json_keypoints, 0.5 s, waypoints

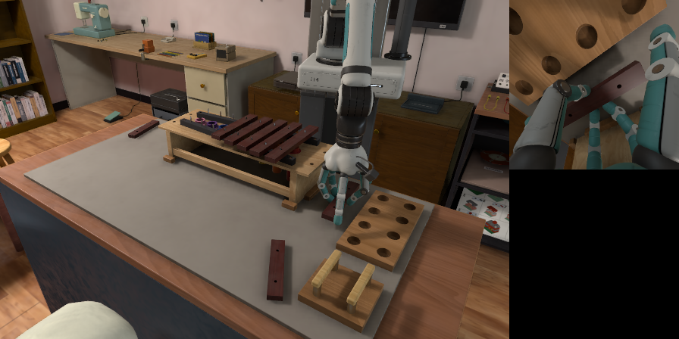R 540 117 51, 1 0 -100, -22 -98 0, 30, tips 0 -23 146, 107 -35 134, 13 19 146, -13 19 146, -104 -34 137. Base. Camera 1327 190 571, -81 -31 -50, -36 93 0
{"arm": {"points": [538.9, 117.3, 170.7, 545.0, 141.6, 50.8, 534.1, 93.1, 50.7], "thumb": [0.0, -22.9, 146.3], "index": [107.1, -34.8, 133.9], "middle": [12.5, 19.0, 146.4], "ring": [-12.7, 19.0, 145.8], "little": [-104.4, -34.0, 136.6]}, "base": [0.0, 0.0, 0.000]}

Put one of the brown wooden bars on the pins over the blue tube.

{"arm": {"points": [538.4, 134.1, 234.1, 536.7, 151.3, 114.1, 541.4, 116.6, 114.1], "thumb": [0.0, -11.9, 141.0], "index": [96.1, -31.2, 142.0], "middle": [9.5, 9.9, 142.4], "ring": [-10.6, 12.0, 142.8], "little": [-97.9, -31.8, 141.2]}}
